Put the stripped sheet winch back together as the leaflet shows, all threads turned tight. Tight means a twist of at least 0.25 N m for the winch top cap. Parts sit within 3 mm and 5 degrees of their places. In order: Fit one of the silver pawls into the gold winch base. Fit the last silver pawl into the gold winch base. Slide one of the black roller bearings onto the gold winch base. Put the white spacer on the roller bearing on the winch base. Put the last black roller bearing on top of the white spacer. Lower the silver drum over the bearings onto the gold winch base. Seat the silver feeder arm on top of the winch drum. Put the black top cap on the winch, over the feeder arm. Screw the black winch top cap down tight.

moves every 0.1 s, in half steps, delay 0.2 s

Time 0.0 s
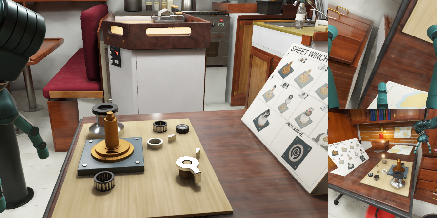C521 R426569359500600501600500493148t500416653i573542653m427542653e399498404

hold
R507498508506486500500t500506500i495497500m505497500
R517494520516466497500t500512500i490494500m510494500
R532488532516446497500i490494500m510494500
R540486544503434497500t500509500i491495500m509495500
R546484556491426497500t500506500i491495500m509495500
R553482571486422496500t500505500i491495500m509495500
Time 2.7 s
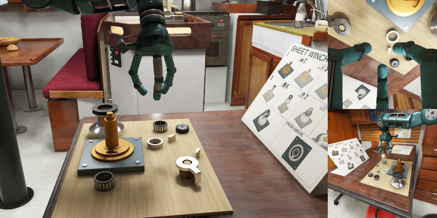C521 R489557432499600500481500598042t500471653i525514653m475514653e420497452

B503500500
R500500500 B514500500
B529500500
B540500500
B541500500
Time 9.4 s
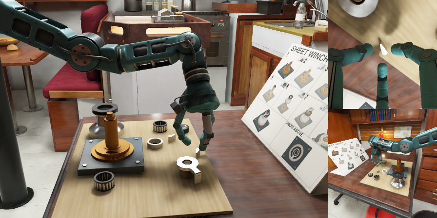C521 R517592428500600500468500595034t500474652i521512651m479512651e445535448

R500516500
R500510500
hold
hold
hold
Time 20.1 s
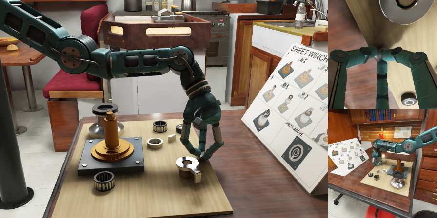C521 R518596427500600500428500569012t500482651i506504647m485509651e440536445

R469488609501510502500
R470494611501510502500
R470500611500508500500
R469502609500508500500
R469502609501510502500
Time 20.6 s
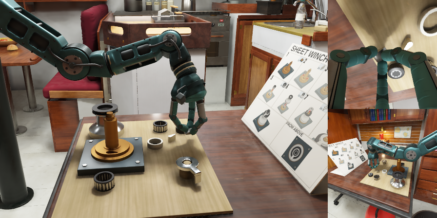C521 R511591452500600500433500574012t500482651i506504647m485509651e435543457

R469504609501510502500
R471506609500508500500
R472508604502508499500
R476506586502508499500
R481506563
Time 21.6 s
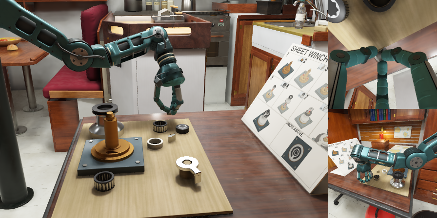C521 R500593491500600500442500581012t500482651i506504647m485509651e430543480

R499510498500498500500
R499518498500496500500
R499524498
R499520498
R499516498
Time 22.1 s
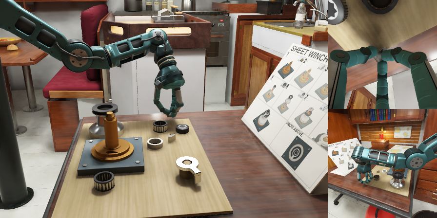C521 R500595491500600500441500580012t500482651i506504647m485509651e430543479

R500510500
hold
hold
hold
Rt500503499m504498499
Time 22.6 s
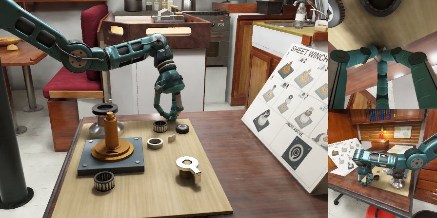C521 R500598491500600500441500580012t500482651i506504647m485509651e429544479

R500498500t500499500m501500500
Ri501501500m499500500
Rt500498499i502501500m499501499
R495500504t500498499i503502500m498501499
R491500505t500498500m498501500
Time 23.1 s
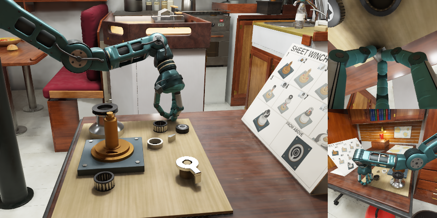C521 R500598491500600500441500580014t500480652i506504647m484509651e429544479

R487500506t500491501i513508503m492505501
R488498508t500489501i516509504m490506501
R492500507t500491501i516509504m491505501
R496500506i510506503m495503501
R500500506i506503502
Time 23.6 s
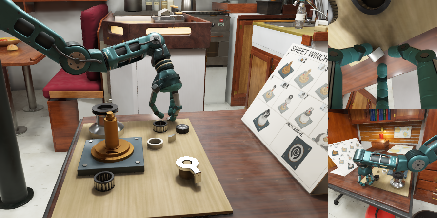C521 R498598493500600500441500580037t500470652i519511650m476514651e428545479

R500500506i503502501
R499500504
hold
hold
R501500502
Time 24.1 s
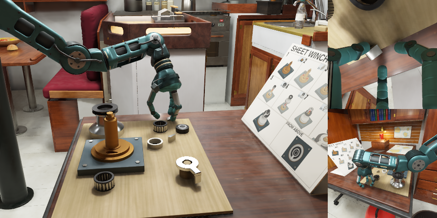C521 R498598494500600500441500580047t500468652i527516652m472516652e427545480

hold
hold
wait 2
R501500502
hold
hold
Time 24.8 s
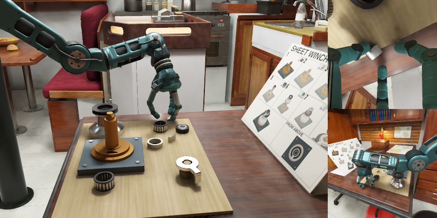C521 R498598494500600500441500580047t500468652i527516652m472516652e428545480

hold
R499500503
hold
hold
hold
hold
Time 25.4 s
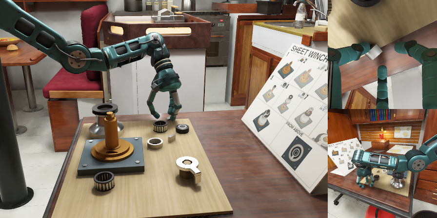C521 R498598495500600500441500580047t500468652i527516652m472516652e428545481

R501500502
hold
hold
hold
hold
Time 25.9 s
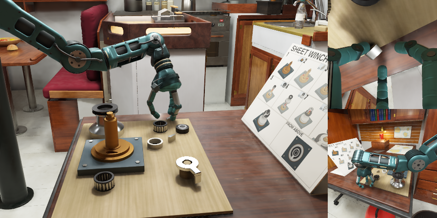C521 R498598495500600500441500580047t500468652i527516652m472516652e428544481

R501498502
hold
hold
hold
hold
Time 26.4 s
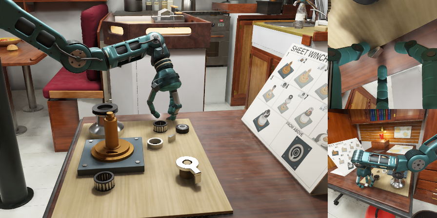C521 R498598495500600500441500580047t500468652i527516652m472516652e428544481

hold
R500494500
R499486498
R499472498
R499464498
R500472500
hold
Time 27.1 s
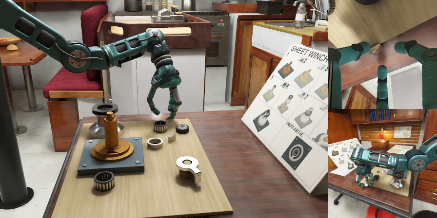C521 R498594495500600500441500580047t500468652i527516652m472516652e428544481

hold
R500500500
R500502500
R501512502
R500524506
R501526508
R500522506
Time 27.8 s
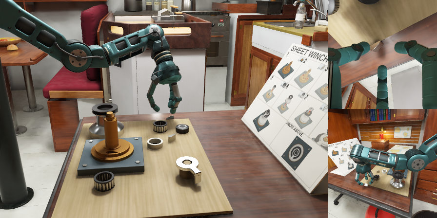C521 R498592495500600500441500580047t500468652i527516652m472516652e428544481

R499516504
R499510504
R499502504
R500498506
R499496504
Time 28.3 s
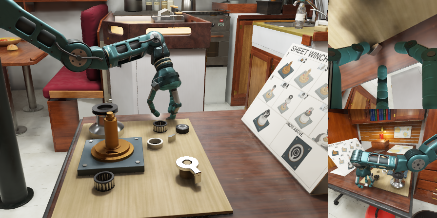C521 R498597497500600500441500580047t500468652i527516652m472516652e428543482

R499496504
hold
R499498504
R499498504
R499498504
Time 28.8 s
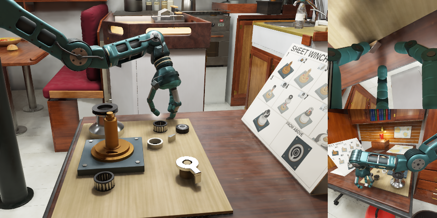C521 R498597498500600500441500580047t500468652i527516652m472516652e428543483

R499498503
R499498503
R501498504
R501498504
R499498504
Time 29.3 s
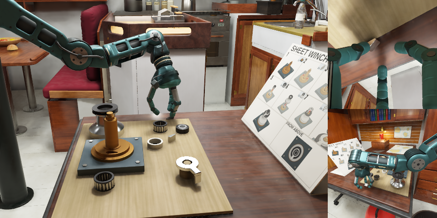C521 R497596499500600500441500580047t500468652i527516652m472516652e428543483

R499498504
R499498504
R499500504
R499500504
hold
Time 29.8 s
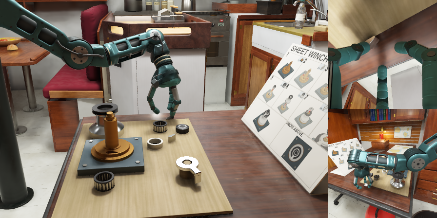C521 R497596500500600500441500580047t500468652i527516652m472516652e428542484

R499500504
R499500504
R499498504
R499500504
R499500504
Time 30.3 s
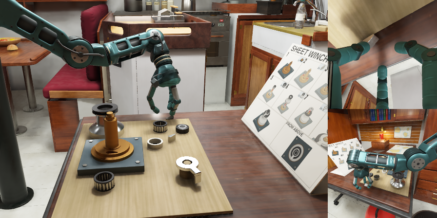C521 R497596501500600500441500580048t500468652i527516652m472516652e429541484

R499498504
R499498504
R499496504
R499494504
R499490504
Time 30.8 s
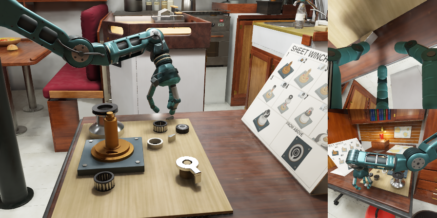C521 R497595502500600500441500580048t500468652i527516652m472516652e429541485

R499484503
R501480502
R500486500
R500494500
hold
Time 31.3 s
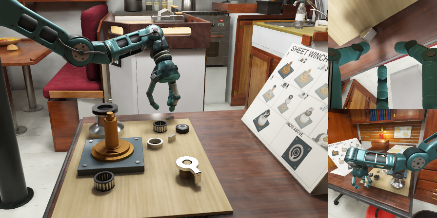C521 R497592503500600500441500580048t500468652i527516652m472516652e429540486

hold
hold
R496502499500490500500
R494502500500478500500
R491506499500468500500
R492510501499464498500
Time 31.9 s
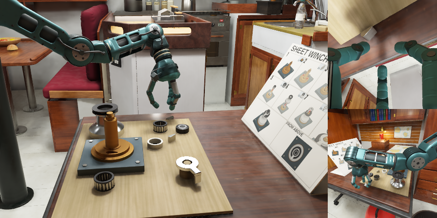C521 R497592503500600500439500579048t500468652i527516652m472516652e428541485

R491514499500462500500
R493514498500462500500
R494516496500466500500
R494518496500470500500
R497516497500480500500
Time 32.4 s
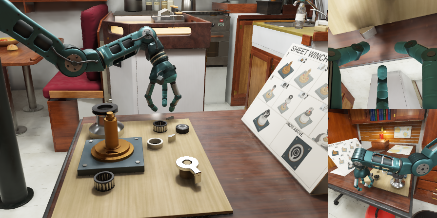C521 R495594503500600500417500556048t500468652i527516652m472516652e423548482

R499514498
R499510498
R499506498
R501502497
R501504497
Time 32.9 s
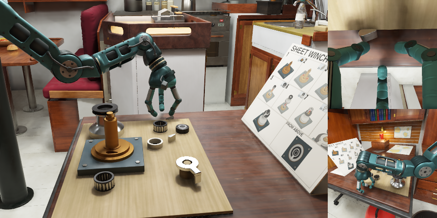C521 R494598502500600500410500543048t500468652i527516652m472516652e420552480

hold
R499504498
R499504498
hold
R502502499t500499501
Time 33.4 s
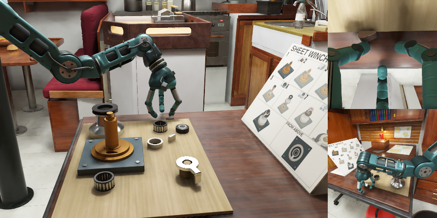C521 R494599502500600500410500543047t500468652i527516652m472516652e420552479

R502504499
R501504497
R499504498
hold
Rt500500499
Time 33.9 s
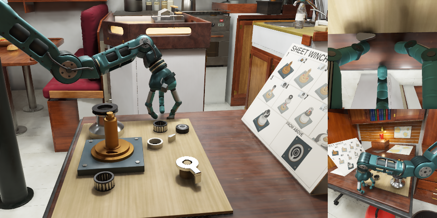C521 R494600501500600500410500543048t500467653i527516652m472516652e420552479

R499500503
R499500504
R499498509
R499498511
R499496511
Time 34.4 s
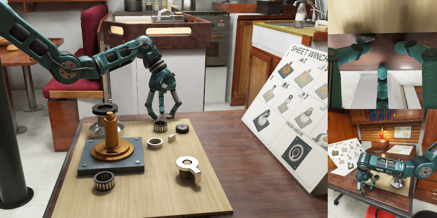C521 R494600502500600500410500543048t500467652i527516652m472516652e420552479

R499496511
R499492509
R500492506
R501494502
hold
